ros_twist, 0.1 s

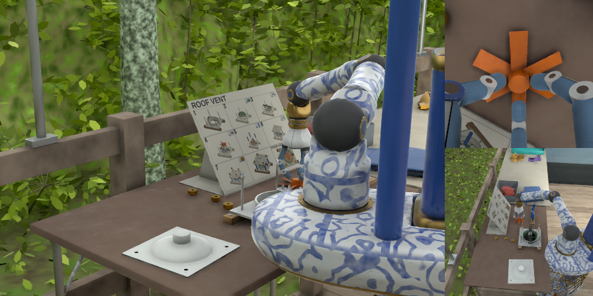R 248 -545 40, 0 0 -100, 22 97 0, 33, tips 0 -25 145, 20 12 145, -21 12 145. Base. Camera -105 1331 665, 29 -92 -27, -95 -30 0

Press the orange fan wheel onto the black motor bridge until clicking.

twist: {linear: {x: 0.000, y: 0.001, z: -0.040}, angular: {x: 0.00, y: 0.00, z: 0.00}}
gripper: {position: 0.038}
thumb: {thumb_x: 0.000, thumb_y: -0.042, thumb_z: 0.016}
index: {index_x: 0.042, index_y: 0.022, index_z: 0.020}
middle: {middle_x: -0.045, middle_y: 0.028, middle_z: 0.017}
cmd_vel: {linear: {x: 0.000, y: 0.000}, angular: {z: 0.00}}
